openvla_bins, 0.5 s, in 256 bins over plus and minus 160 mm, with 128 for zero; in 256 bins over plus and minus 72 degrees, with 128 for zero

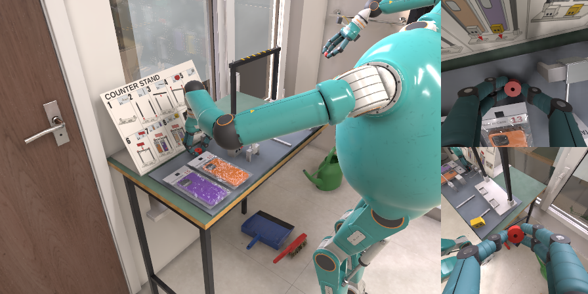R 458 -395 1410, -64 67 38, -7 -55 83, 18, tips 0 -18 145, 12 18 146, -12 16 147. L -79 11 1228, 3 83 55, 83 -33 45, 18, tips 0 17 144, 12 -18 146, -12 -17 146. Base. Camera 713, -3 -83 -55

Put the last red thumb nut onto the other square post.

111 122 122 131 126 118 7 128 128 128 128 128 128 128 128 128 133 105 116 128 127 128 6 128 127 128 128 128 128 128 128 128 128 128 128
